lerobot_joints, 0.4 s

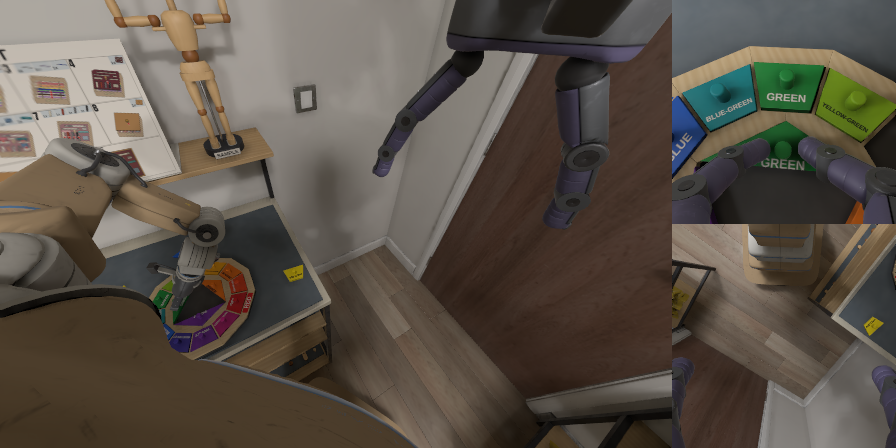R joints 151 -17 -136 55 76 99 -149, 283 24 530, 0 0 -100, 0 100 0, 126, tips 0 -74 146, 0 74 147. L joints 78 66 -132 106 -76 -27 -8, 125 576 42, -33 48 -82, 83 56 -1, 20, tips 0 19 145, 0 -18 146. Torso joints 599. Base. Camera 86 42 650, 61 33 -72, 48 -88 0
{"right_j1.pos": 150.6, "right_j2.pos": -17.1, "right_j3.pos": -136.5, "right_j4.pos": 55.0, "right_j5.pos": 75.8, "right_j6.pos": 99.1, "right_j7.pos": -149.0, "right_grip.pos": 100, "right_thumb_x.pos": 0.0, "right_thumb_y.pos": -74.4, "right_thumb_z.pos": 146.1, "right_index_x.pos": 0.0, "right_index_y.pos": 73.6, "right_index_z.pos": 146.7, "left_j1.pos": 78.3, "left_j2.pos": 66.2, "left_j3.pos": -132.0, "left_j4.pos": 106.3, "left_j5.pos": -75.8, "left_j6.pos": -27.2, "left_j7.pos": -8.2, "left_grip.pos": 16, "left_thumb_x.pos": 0.0, "left_thumb_y.pos": 18.5, "left_thumb_z.pos": 145.2, "left_index_x.pos": 0.0, "left_index_y.pos": -17.7, "left_index_z.pos": 146.3, "t1.pos": 599.2, "forward.pos": 0.0, "left.pos": 0.0, "turn_left.pos": 0.0}

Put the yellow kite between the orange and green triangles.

{"right_j1.pos": 150.8, "right_j2.pos": -17.2, "right_j3.pos": -136.4, "right_j4.pos": 55.0, "right_j5.pos": 75.8, "right_j6.pos": 99.0, "right_j7.pos": -148.9, "right_grip.pos": 100, "right_thumb_x.pos": 0.0, "right_thumb_y.pos": -74.4, "right_thumb_z.pos": 146.1, "right_index_x.pos": 0.0, "right_index_y.pos": 73.6, "right_index_z.pos": 146.8, "left_j1.pos": 87.8, "left_j2.pos": 84.1, "left_j3.pos": -129.8, "left_j4.pos": 104.1, "left_j5.pos": -77.2, "left_j6.pos": -28.4, "left_j7.pos": -29.4, "left_grip.pos": 25, "left_thumb_x.pos": 0.0, "left_thumb_y.pos": 24.5, "left_thumb_z.pos": 146.2, "left_index_x.pos": 0.0, "left_index_y.pos": -23.5, "left_index_z.pos": 146.3, "t1.pos": 599.3, "forward.pos": 0.0, "left.pos": 0.0, "turn_left.pos": 0.0}
